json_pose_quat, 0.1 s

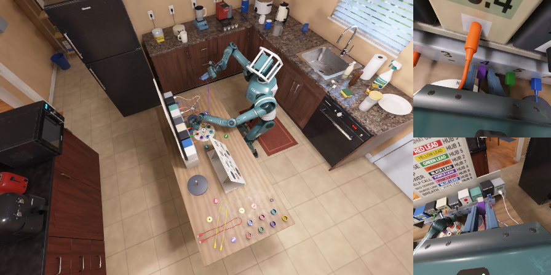R 539 -161 408, 89 8 -44, 10 -100 0, 17. L 737 161 45, 64 18 -75, 27 -96 1, 26. Base. Camera 562 1197 1508, 1 -54 -84, -99 11 -8
{"right": {"position": [0.539, -0.161, 0.408], "rotation": [0.024, -0.849, -0.042, -0.527], "gripper": 0.017}, "left": {"position": [0.737, 0.161, 0.045], "rotation": [0.047, -0.925, -0.130, -0.354], "gripper": 0.026}, "base": [0.000, 0.000, 0.000]}

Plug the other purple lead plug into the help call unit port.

{"right": {"position": [0.538, -0.161, 0.409], "gripper": 0.000}, "left": {"rotation": [0.048, -0.924, -0.129, -0.357], "gripper": 0.032}}
